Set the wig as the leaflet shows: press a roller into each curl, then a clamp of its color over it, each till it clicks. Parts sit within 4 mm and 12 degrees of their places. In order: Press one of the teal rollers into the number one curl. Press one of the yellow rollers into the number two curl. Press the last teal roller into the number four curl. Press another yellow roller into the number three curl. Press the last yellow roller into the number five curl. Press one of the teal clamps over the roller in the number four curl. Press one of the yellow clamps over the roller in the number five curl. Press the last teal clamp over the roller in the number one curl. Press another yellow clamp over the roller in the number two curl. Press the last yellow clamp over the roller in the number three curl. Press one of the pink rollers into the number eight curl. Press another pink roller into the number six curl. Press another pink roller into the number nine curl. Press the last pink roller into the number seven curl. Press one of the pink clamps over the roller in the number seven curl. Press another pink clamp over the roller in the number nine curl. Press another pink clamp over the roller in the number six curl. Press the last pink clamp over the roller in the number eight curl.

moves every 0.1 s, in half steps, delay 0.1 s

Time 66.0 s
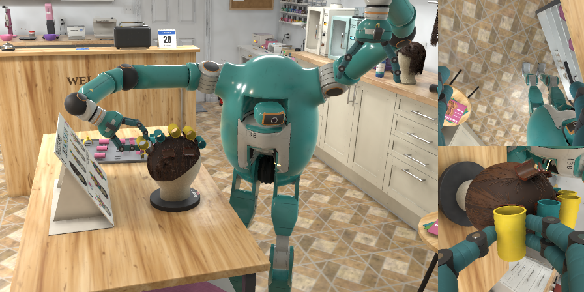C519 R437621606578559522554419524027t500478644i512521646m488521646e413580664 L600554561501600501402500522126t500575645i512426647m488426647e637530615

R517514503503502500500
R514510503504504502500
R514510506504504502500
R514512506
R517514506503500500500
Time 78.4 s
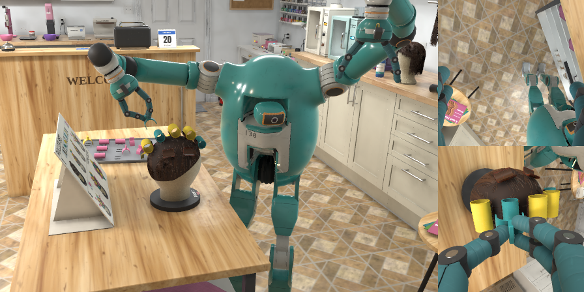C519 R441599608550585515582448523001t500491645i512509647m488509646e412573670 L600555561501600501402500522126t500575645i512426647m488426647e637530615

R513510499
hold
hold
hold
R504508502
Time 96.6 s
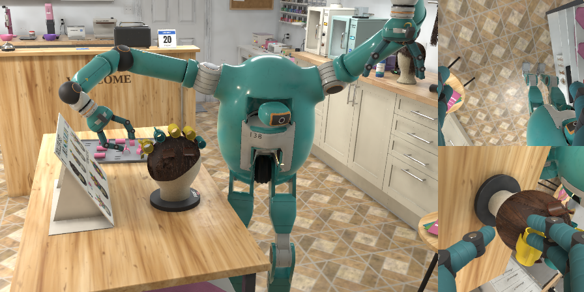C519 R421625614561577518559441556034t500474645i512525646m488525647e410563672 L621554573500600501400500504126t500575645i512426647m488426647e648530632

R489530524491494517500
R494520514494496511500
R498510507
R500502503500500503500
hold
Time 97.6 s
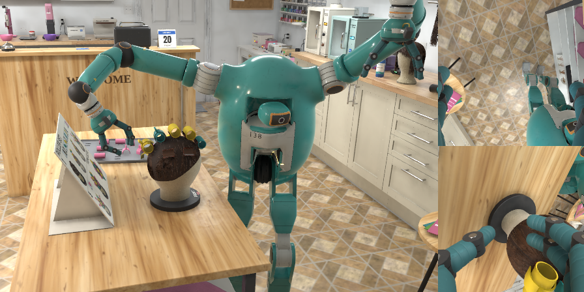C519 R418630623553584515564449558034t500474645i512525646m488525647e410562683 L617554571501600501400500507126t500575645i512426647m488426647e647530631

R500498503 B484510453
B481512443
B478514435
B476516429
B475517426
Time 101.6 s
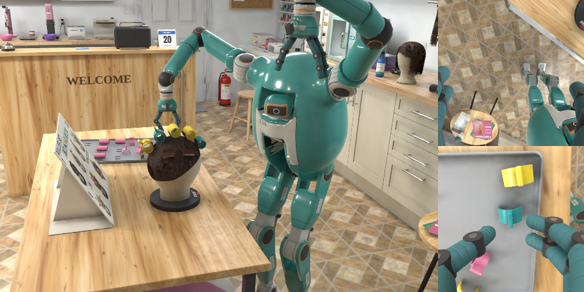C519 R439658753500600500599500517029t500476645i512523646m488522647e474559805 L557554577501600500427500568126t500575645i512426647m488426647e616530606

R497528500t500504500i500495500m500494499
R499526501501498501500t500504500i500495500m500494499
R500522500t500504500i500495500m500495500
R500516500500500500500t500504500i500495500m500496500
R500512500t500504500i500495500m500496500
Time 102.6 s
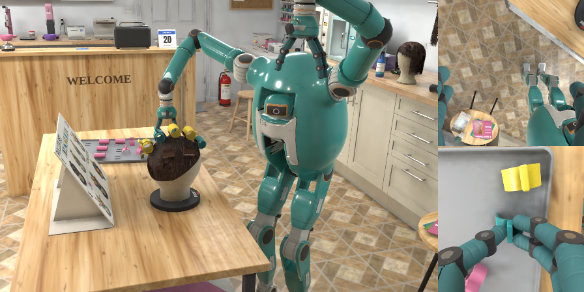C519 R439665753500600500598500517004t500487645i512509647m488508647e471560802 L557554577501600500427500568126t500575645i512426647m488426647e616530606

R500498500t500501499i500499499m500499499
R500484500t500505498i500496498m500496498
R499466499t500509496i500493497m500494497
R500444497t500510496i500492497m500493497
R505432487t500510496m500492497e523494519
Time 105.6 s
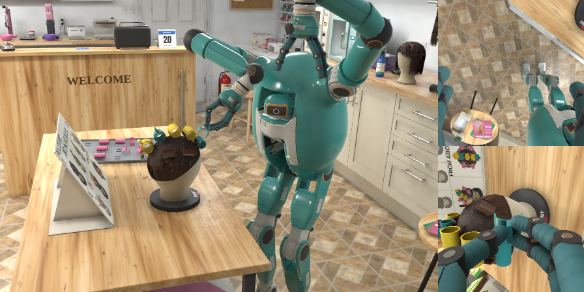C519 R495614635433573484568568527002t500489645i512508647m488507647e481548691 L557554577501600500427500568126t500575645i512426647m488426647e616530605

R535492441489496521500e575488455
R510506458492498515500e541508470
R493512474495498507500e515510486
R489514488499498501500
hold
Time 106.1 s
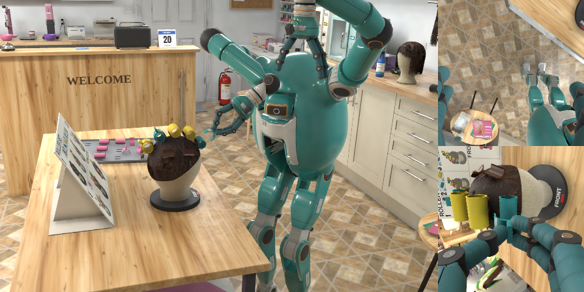C519 R498614624426564478559577523002t500489645i512508647m488507647e491548683 L557554577501600500427500568126t500575645i512426647m488426647e616530606

hold
hold
R494506500
R487512501
R484516501500498497500
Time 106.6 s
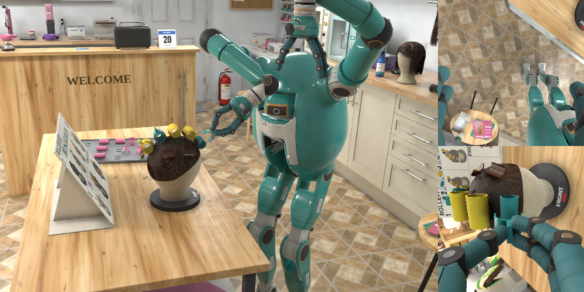C519 R497615624426564478559577523002t500489645i512508647m488507647e490548684 L557554577501600500427500568126t500575645i512426647m488426647e616530606

R483516499
R480516496
R479516495
R480514494
R483514494
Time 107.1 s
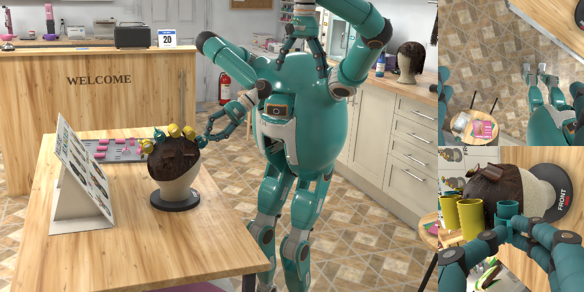C519 R492620623427564477560576524002t500489645i512508647m488507647e487551685 L557554577501600500427500568126t500575645i512426647m488426647e616530606

R485514495
R483512497
R482512495
hold
Ri500491496m500492496
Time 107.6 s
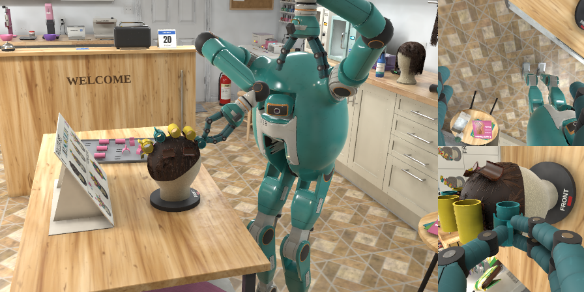C519 R491621623427564477560576524000t500490644i512508646m488507646e486552685 L557554578501600500427500568126t500575645i512426647m488426647e616530606

hold
R487510498
R492506500
R499502501
R501498501
R506496503
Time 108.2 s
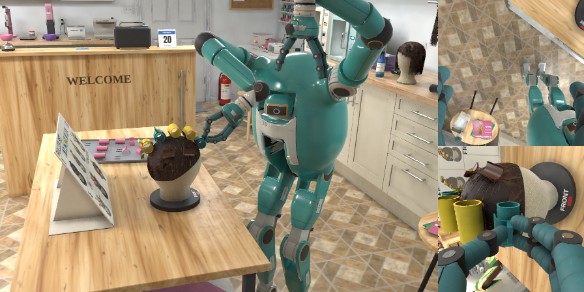C519 R491620623427564477560576524001t500489645i512508646m488507646e487552685 L557554577501600500427500568126t500575645i512426647m488426647e616530605

Ri500492497m500492497
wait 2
R504498502
Rt500507497i500494498m500494498
R503500500t500502499i500498499m500498499
R500502500t500499500i500501500m500501500
Rt500498500i500502500m500502500
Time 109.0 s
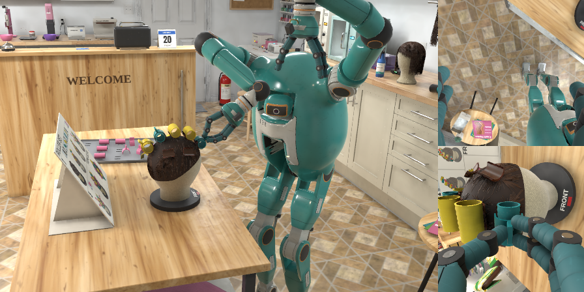C519 R491620623427564477560576524003t500488645i512509647m488508647e487552685 L557554577501600500427500568126t500575645i512426647m488426647e616530606

Rt500497500i500503500m500503500
Rt500496500i500504500m500504500
R503498500t500487500i500513500m500514500
R513490505i500514500m500515500
R522482512
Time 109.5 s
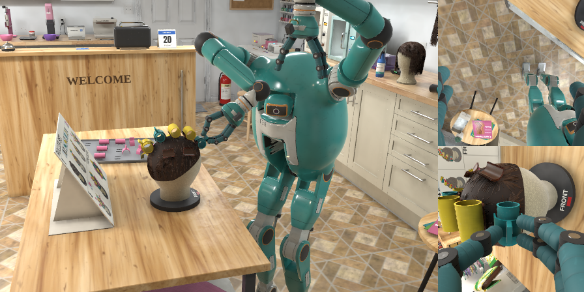C519 R492619623427565477560576524026t500477645i512520647m488519647e487551685 L557554577501600500427500568126t500575645i512426647m488426647e616530606

R514484527500504494500
R497492544499508490500
R465510557499510484500
R440526561498512480500
R424534565498514477500e421508570
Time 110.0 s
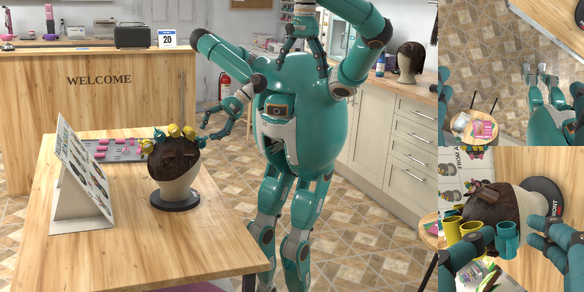C519 R487620635433572481569570519035t500474645i512525647m488525647e477549693 L557554577501600500427500568126t500575645i512426647m488426647e616530606

R424534568498516477500
R427534568498518477500
R428534569497518476500
R428532572497518476500
R426532574498518474500e449514607
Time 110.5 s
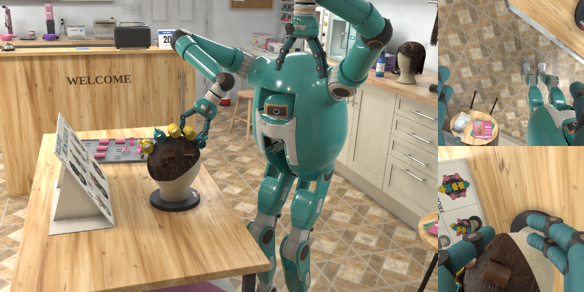C519 R468629654448585488585553504035t500474645i512525647m488525647e457554718 L557554577501600500427500568126t500575645i512426647m488426647e616530605

R429532574498518474500
R431530572498520474500
R432530574498522474500
R431530575498522474500
R432530577498520474500e495512592
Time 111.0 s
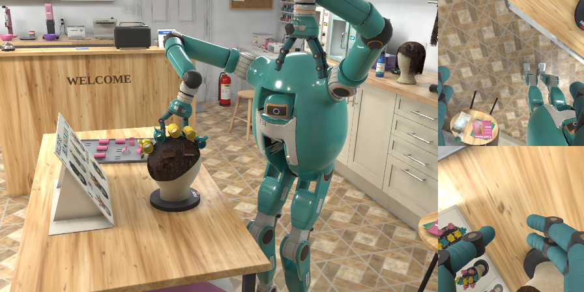C519 R449638674468595494594531487035t500474645i512525647m488525647e450559746 L557554577501600500427500568126t500575645i512426647m488426647e616530605

R432530577500520476500
R432528577500520476500
R433530575501520477500
R435530574502520479500
R438530571502520479500
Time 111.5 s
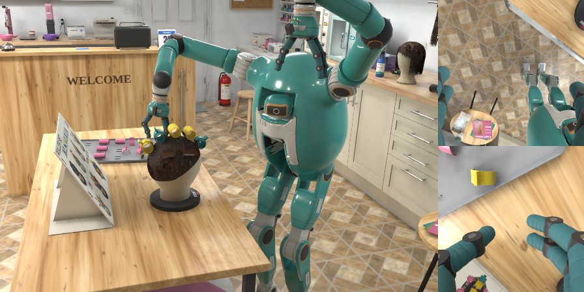C519 R431646695489599498594510469035t500474645i512525647m488525647e450563765 L557554577501600500427500568126t500575645i512426647m488426647e616530606

R447532560502516485500
R457532548503512489500
R472530534503508492500
R484524521502506496500
R493514510
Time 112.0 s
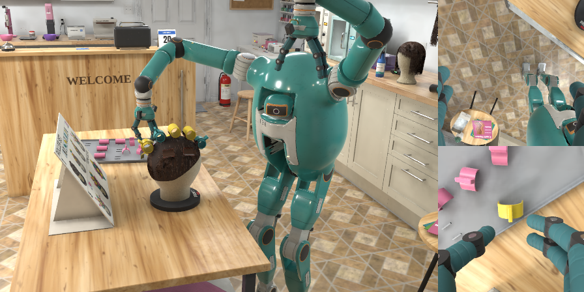C519 R421654707500600500591500459035t500474645i512525647m488525647e450567769 L557554577501600500427500568126t500575645i512426647m488426647e616530606

hold
R500500500500500500500
hold
R500502500t500503501i500495500m500495500
R501510499t500504501i500494500m500494500
R504520499t500505500i500494499
R504526499500502500500t500506500i500494500m500494500e498502491
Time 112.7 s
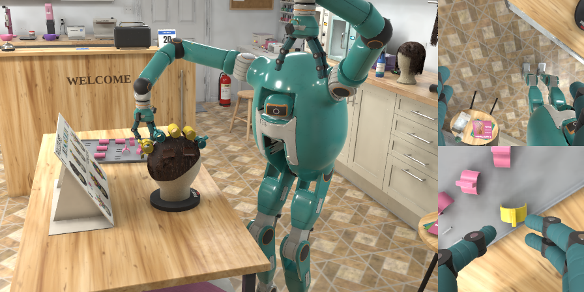C519 R421656707500600500591500458028t500477646i512521647m488521647e450568768 L557554577501600500427500568126t500575645i512426647m488426647e616530606

R504528499t500506500i500494500m500494500
R503524500t500505500i500495500m500494500
R503522503t500506500i500494500m500494500
R500516500t500506500i500494500m500494500
R500514500t500506500i500494500m500494500
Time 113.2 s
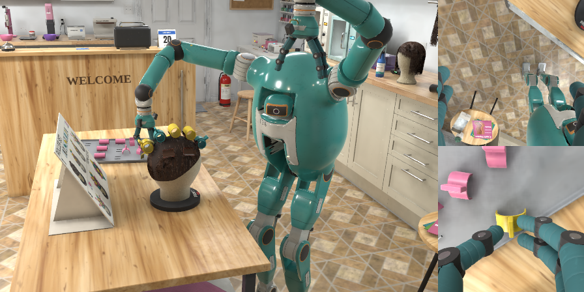C519 R422662707500600500591500458011t500485646i512513647m488513647e449569766 L557554577501600500427500568126t500575645i512426647m488426647e616530606

Rt500506500i500494500m500494500
R500502500t500506500i500494500m500494500
Rt500503498i500497498m500497498
Rt500507496i500495497m500494497
R500498500t500511494i500492495m500492495
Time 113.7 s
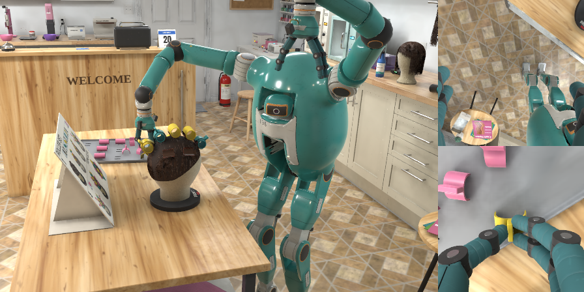C519 R422664707500600500591500458003t500489646i512509647m488509647e449570766 L557554577501600500427500568126t500575645i512426647m488426647e616530606

R500482500
R500462497t500511495i500491496m500491496
R502440496i500492497
R507426490499498501500
R524422467498492504500
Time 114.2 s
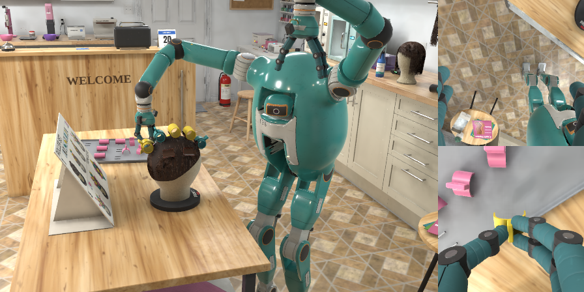C519 R422654706500600500591500458002t500490645i512508646m488508646e451566769 L557554577501600500427500568126t500575645i512426647m488426647e616530606

R542428442498486507500
R554438426498482510500
R558446422498480510500e497472456
R561450419498480510500e497474443
R561450419500480511500
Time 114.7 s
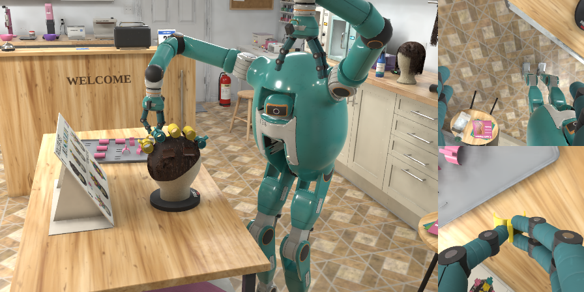C519 R435637689492600497596507472002t500490645i512508646m488508646e451559760 L557554577501600500427500568126t500575645i512426647m488426647e616530605

R561450419500480511500
R560450417498480510500
R560450417498480510500
R561450419501480510500e515470418
R560450420502482511500e522466417
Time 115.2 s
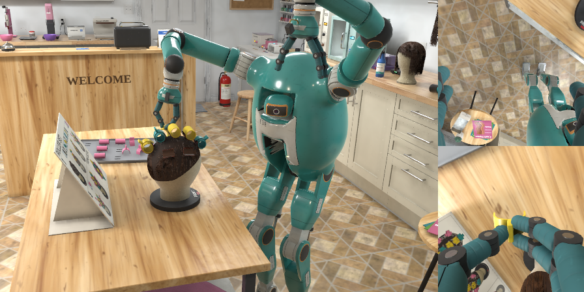C519 R451623667482598494598517490002t500490645i512508646m488508646e452553741 L557554577501600500427500568126t500575645i512426647m488426647e616530605

R561448419501482513500
R560450417500480511500
R560452417500480511500
R560450420501482513500
R561448419502480514500
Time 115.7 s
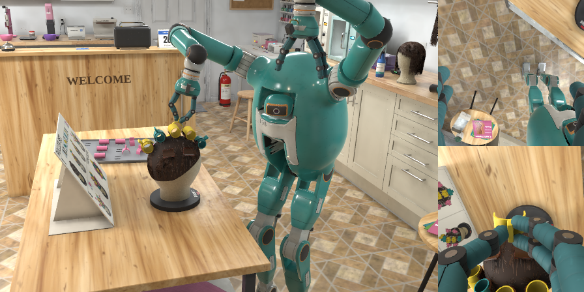C519 R468609645473596491596528507002t500490645i512508646m488508646e461546718 L557554577501600500427500568126t500575645i512426647m488426647e616530606

R561450419504480513500
R558454422502482511500e564476425
R549464430502484511500
R538478441501486510500
R517498457500490506500
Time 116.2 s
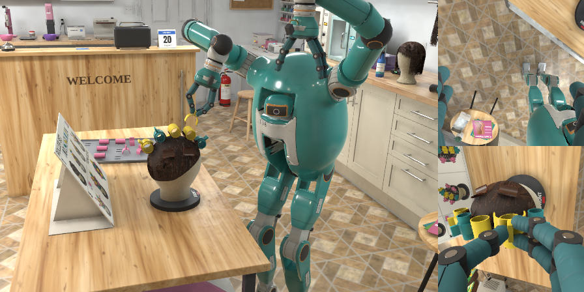C519 R483597625464593489589538524002t500490645i512508646m488508646e477541699 L557554577501600500427500568126t500575645i512426647m488426647e616531605

R501516475500496503500
R495518488
hold
hold
hold
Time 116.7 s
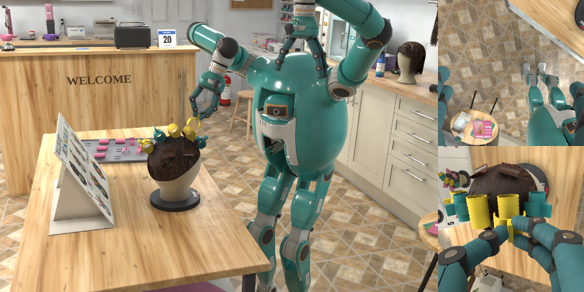C519 R483599620462592488588539527002t500490645i512508646m488508646e478543696 L557554577501600500427500568126t500575645i512426647m488426647e616531605

R497508500501498501500
R493516501500496503500
R490522501500496503500
R489522500
R490524498
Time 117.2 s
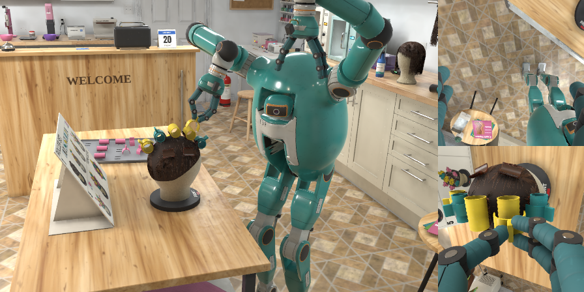C519 R482603620461591488587541529002t500490645i512508646m488508646e477545696 L557554577501600500427500568126t500575645i512426647m488426647e616531605

R489524497
R489522497
R489520497
R492518497
R490522498
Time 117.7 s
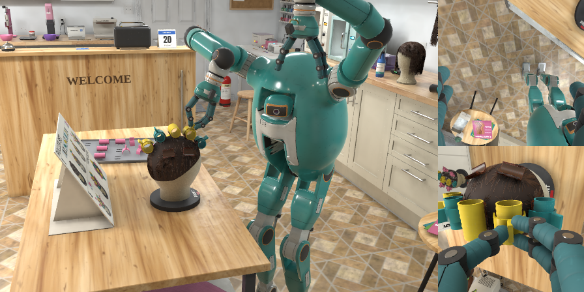C519 R479608619461591487587541529001t500490645i512508646m488508646e476548695 L557554577501600500427500568126t500575645i512426647m488426647e616530605

hold
hold
R490518498
hold
R492516500
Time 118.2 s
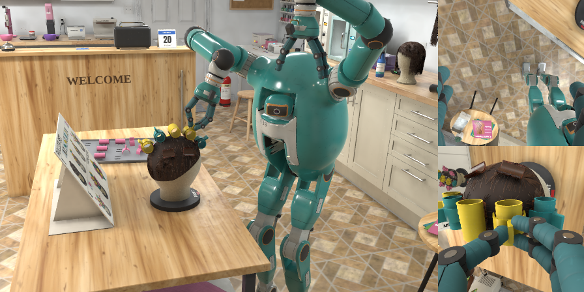C519 R479608619461591487586541529001t500491645i512508646m488508646e476548695 L557554578501600500427500568126t500575645i512426647m488426647e616531605

R494510500
R499502501
R501496501
R503494503
R503494503
hold
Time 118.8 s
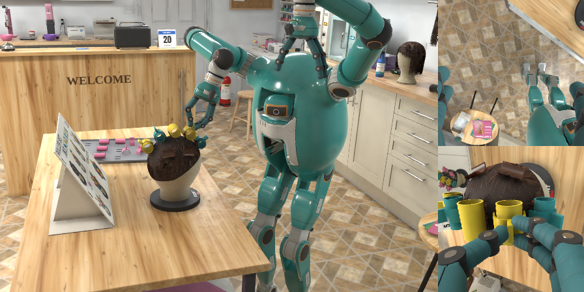C519 R479608619461591488587541529002t500490645i512509647m488508647e476547695 L557554577501600500427500568126t500575645i512426647m488426647e616531605

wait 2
R501498501t500508496i500493497m500493497
R500500500t500503499i500498499m500498499
Rt500499500i500501500m500501500
Rt500498500i500502500m500502500
Rt500497500i500503500m500503500
R501498501t500496500i500504500m500504500
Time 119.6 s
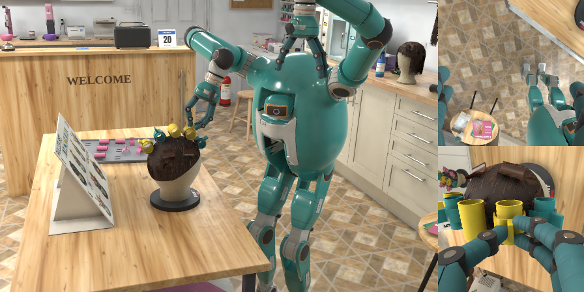C519 R479608619461591488587541529006t500488645i512510647m488510647e476547695 L557554577501600500427500568126t500575645i512426647m488426647e616530605

R507486505t500488500i500512500m500512500
R512472510t500488500i500513500m500513500
R509470530502500496500
R499478552503500494500
R481502577503500492500t500498500
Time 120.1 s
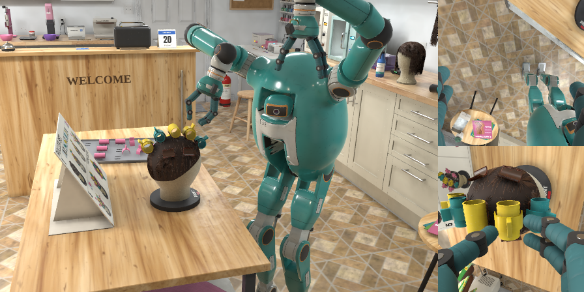C519 R481602624462592488587539529032t500475645i512524647m488524647e474544700 L557554577501600500427500568126t500575645i512426647m488426647e616530605

R467526591503500489500
R461540596505502487500
R461540596505502487500e448510589
R462540598505500487500
R465540598505500487500
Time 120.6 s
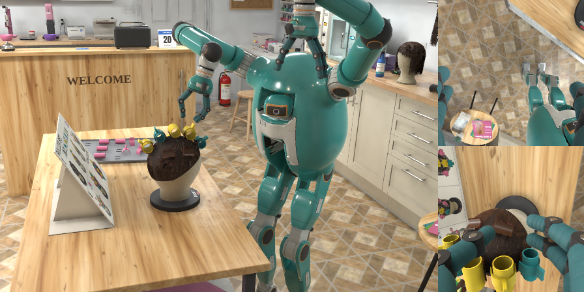C519 R472610648471595491591530530034t500474645i512525647m488525647e459546724 L557554577501600500427500568126t500575645i512426647m488426647e616530606

R466542599505502490500
R466540599505502490500
R469538599505500490500
R469538599503500489500
R471538601502500490500e500518606
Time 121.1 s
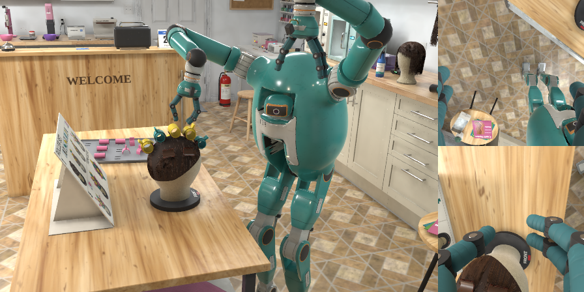C519 R464621675480598494593521530034t500474645i512525647m488525647e452553752 L557554577501600500427500568126t500575645i512426647m488426647e616530605

R472540602503502492500
R473538601503502492500
R473538601503500492500
R473536601503500492500
R475534602503500492500
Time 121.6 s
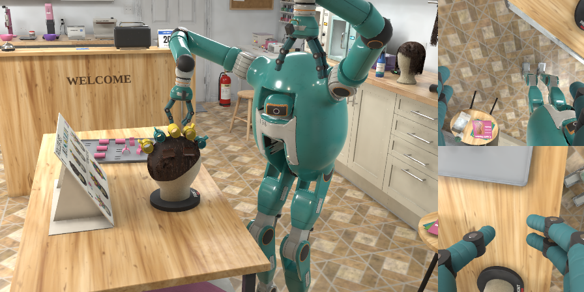C519 R456631703488599496595513530034t500474645i512525647m488525647e457558780 L557554577501600500427500568126t500575645i512426647m488426647e616530606

R476534604503500494500
R476534604503502494500
R477534605502502493500
R477532605502500493500e564510575
R477530605503500494500e563510565
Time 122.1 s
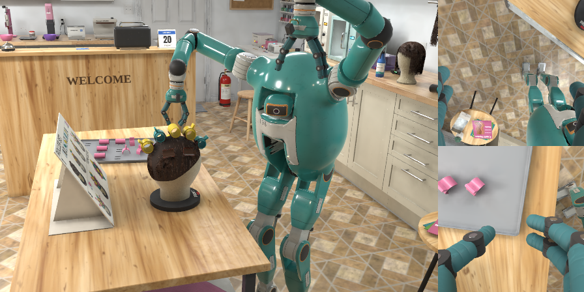C519 R450641731494600497595506529034t500474645i512525647m488525647e472561804 L557554577501600500427500568126t500575645i512426647m488426647e616530606

R476528604502502496500e560508553
R478526602502502496500e559504549
R479526601503500497500
R481528588503500497500
R484528572503502497500
